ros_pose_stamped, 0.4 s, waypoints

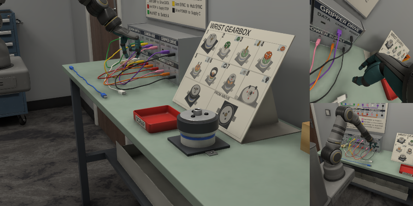R 545 -107 940, 7 5 -100, 81 -59 2, 14, tips 13 20 105, 13 58 105, 6 36 62. Base. Camera 58 -1551 1224, 35 89 -30, 93 -38 -4
pose: {position: {x: 0.5449, y: -0.1072, z: 0.9402}, orientation: {x: -0.890, y: -0.453, z: -0.043, w: 0.008}}
gripper: {position: 0.0142}
thumb: {thumb_x: 0.0129, thumb_y: 0.0203, thumb_z: 0.1049}
index: {index_x: 0.0131, index_y: 0.0583, index_z: 0.1052}
middle: {middle_x: 0.0057, middle_y: 0.0359, middle_z: 0.0624}
base: {forward: 0.0000, left: 0.0000, turn_left: 0.000}

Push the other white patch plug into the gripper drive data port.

pose: {position: {x: 0.5148, y: -0.1083, z: 0.9012}, orientation: {x: -0.771, y: -0.631, z: 0.058, w: -0.064}}
gripper: {position: 0.0146}
thumb: {thumb_x: 0.0129, thumb_y: 0.0201, thumb_z: 0.1044}
index: {index_x: 0.0131, index_y: 0.0582, index_z: 0.1052}
middle: {middle_x: 0.0057, middle_y: 0.0362, middle_z: 0.0620}
base: {forward: 0.0001, left: 0.0000, turn_left: 0.000}
